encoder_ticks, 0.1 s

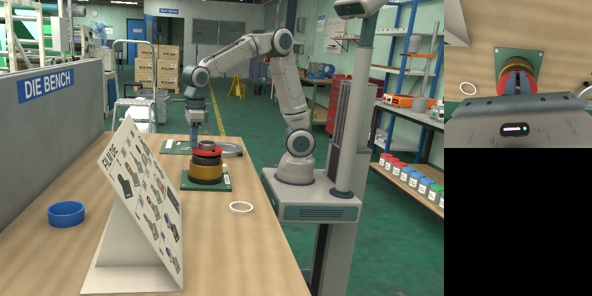R joints 8 15 35 104 -9 64 22, 476 166 136, 0 0 -100, 15 -99 0, 8. Torso joints 428. Base. Camera 499 1352 471, -10 -96 -28, -99 8 6
2137,2214,2446,3233,1945,2778,2293,8,428,0,0,2048

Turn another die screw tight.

2114,2208,2414,3235,1955,2776,2457,0,428,0,0,2048
